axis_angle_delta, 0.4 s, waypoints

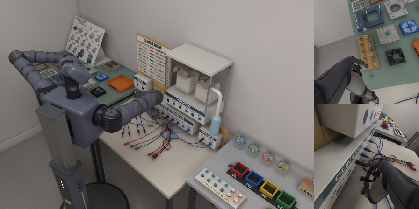R 585 -202 834, 32 -9 -94, -29 -96 0, 1, tips 18 35 106, 20 58 107, 7 45 62, -10 44 55, -22 42 50. L 413 340 1057, 17 -49 -85, 0 -87 50, 72, tips 15 12 123, 16 -106 124, 6 -44 74, -10 -40 66, -21 -39 60. Base. Camera -743 -964 2133, 69 40 -61, 51 -86 1

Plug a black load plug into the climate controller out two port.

right position: 0.7 -0.2 -0.1; rotation: 0.27 0.92 -0.29 2.4; gripper: 0.0; thumb: 0.2 1.2 -0.6; index: 0.1 -1.1 -0.6; middle: 0.0 0.0 0.0; ring: 0.0 0.0 0.0; little: 0.0 0.0 0.0
left position: 0.0 0.0 0.0; gripper: 7.2; thumb: 0.0 0.0 0.0; index: 0.0 0.0 0.0; middle: 0.0 0.0 0.0; ring: 0.0 0.0 -0.1; little: -0.1 0.0 0.1
base: 0.0 0.0 0.0
